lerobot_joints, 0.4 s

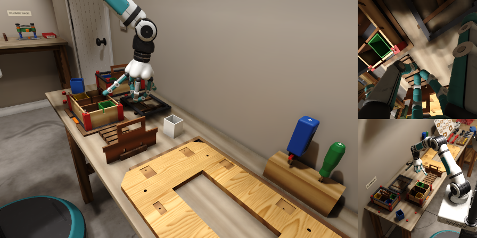R joints 38 46 87 0 57 60, 502 -350 131, -13 10 -99, -16 -98 -8, 12, tips 0 -14 146, 113 -37 129, 8 12 146, -8 12 146, -110 -36 131. Torso joints 798. Base. Camera 19 -942 484, 68 53 -51, 64 -77 7
{"j1.pos": 38.4, "j2.pos": 45.5, "j3.pos": 86.9, "j4.pos": 0.0, "j5.pos": 56.9, "j6.pos": 60.4, "grip.pos": 8, "thumb_x.pos": 0.0, "thumb_y.pos": -14.1, "thumb_z.pos": 146.3, "index_x.pos": 112.6, "index_y.pos": -36.6, "index_z.pos": 129.4, "middle_x.pos": 8.2, "middle_y.pos": 11.5, "middle_z.pos": 146.5, "ring_x.pos": -8.4, "ring_y.pos": 11.7, "ring_z.pos": 146.1, "little_x.pos": -110.4, "little_y.pos": -35.7, "little_z.pos": 131.5, "t1.pos": 798.2, "forward.pos": 0.0, "left.pos": 0.0, "turn_left.pos": 0.0}

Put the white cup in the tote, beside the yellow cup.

{"j1.pos": 38.9, "j2.pos": 49.2, "j3.pos": 79.8, "j4.pos": -3.4, "j5.pos": 55.4, "j6.pos": 30.8, "grip.pos": 8, "thumb_x.pos": 0.0, "thumb_y.pos": -14.1, "thumb_z.pos": 146.3, "index_x.pos": 112.3, "index_y.pos": -36.6, "index_z.pos": 129.9, "middle_x.pos": 8.4, "middle_y.pos": 11.9, "middle_z.pos": 146.4, "ring_x.pos": -8.5, "ring_y.pos": 11.7, "ring_z.pos": 146.1, "little_x.pos": -113.9, "little_y.pos": -36.9, "little_z.pos": 127.9, "t1.pos": 798.3, "forward.pos": 0.0, "left.pos": 0.0, "turn_left.pos": 0.0}
